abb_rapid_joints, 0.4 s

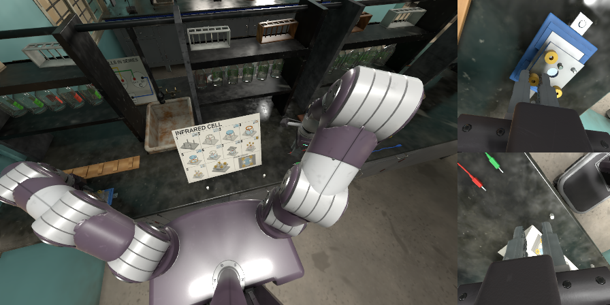R joints 40 -1 26 114 0 41 79, 292 -383 233, 1 0 -100, -87 49 -1, 24. L joints 49 58 19 55 0 49 -117, 400 585 55, -1 -1 -100, -93 -37 1, 15. Torso joints 804. Base. Camera 10 -15 786, 52 -13 -84, -24 -97 0
T_ROB_R: MoveAbsJ [40.4,-1.2,25.9,113.5,0.2,41.2,79.0], vmax, fine, tool0;
T_ROB_R: g_MoveTo 23.8;
T_ROB_L: MoveAbsJ [49.5,58.0,18.9,54.7,0.0,48.7,-117.5], vmax, fine, tool0;
T_ROB_L: g_MoveTo 14.6;
Set_torso [803.9];
Set_base [0.0,0.0,0.0];

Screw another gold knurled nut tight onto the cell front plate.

T_ROB_R: MoveAbsJ [40.5,-1.3,26.0,113.6,0.3,41.2,78.9], vmax, fine, tool0;
T_ROB_L: MoveAbsJ [49.5,57.8,19.0,55.0,0.1,48.8,-163.8], vmax, fine, tool0;
T_ROB_L: g_MoveTo 24.6;
